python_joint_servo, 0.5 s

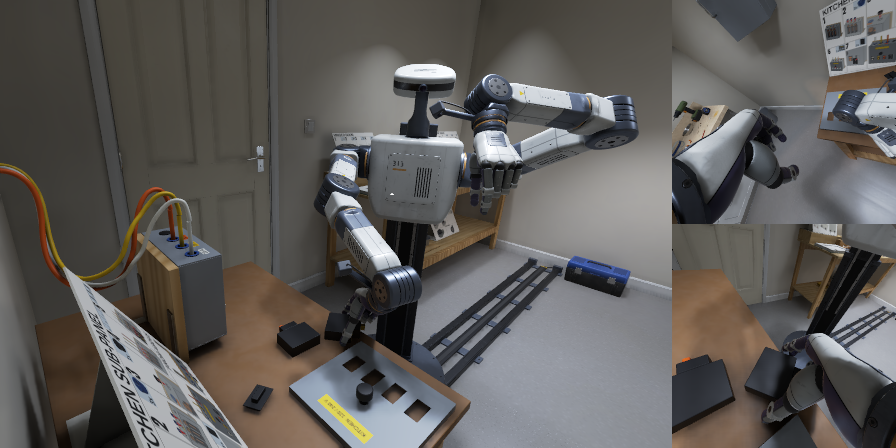R joints 83 -5 -113 37 -72 115 43, 556 -102 20, 5 -42 -91, -99 -11 0, 96, tips 15 -9 124, 24 103 125, 6 103 125, -10 40 66, -22 38 59. L joints 126 39 -100 107 85 -86 77, 540 141 339, 0 0 -100, -98 -17 0, 26, tips 15 -19 125, 15 -75 125, 6 -43 74, -10 -40 66, -22 -39 59. Torso joints 635. Base. Camera 1222 20 497, -92 -22 -32, -25 97 4
right.servo_j([1.454, -0.085, -1.975, 0.638, -1.258, 2.002, 0.745])
right.gripper.move(0.096)
right.move_thumb(0.015, -0.009, 0.124)
right.move_index(0.024, 0.103, 0.125)
right.move_middle(0.006, 0.103, 0.125)
right.move_ring(-0.010, 0.040, 0.066)
right.move_little(-0.022, 0.038, 0.059)
left.servo_j([2.207, 0.681, -1.743, 1.874, 1.476, -1.502, 1.342])
left.gripper.move(0.026)
left.move_thumb(0.015, -0.019, 0.125)
left.move_index(0.015, -0.075, 0.125)
left.move_middle(0.006, -0.043, 0.074)
left.move_ring(-0.010, -0.040, 0.066)
left.move_little(-0.022, -0.039, 0.059)
torso.move(0.635)
base.move(0.000, 0.000, 0.000)

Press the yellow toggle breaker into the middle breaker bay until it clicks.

right.servo_j([1.452, -0.086, -1.976, 0.639, -1.257, 2.000, 0.745])
right.gripper.move(0.084)
right.move_thumb(0.015, -0.003, 0.124)
right.move_index(0.024, 0.099, 0.125)
right.move_middle(0.006, 0.098, 0.125)
right.move_little(-0.021, 0.039, 0.059)
left.move_thumb(0.015, -0.018, 0.125)
left.move_middle(0.006, -0.044, 0.074)
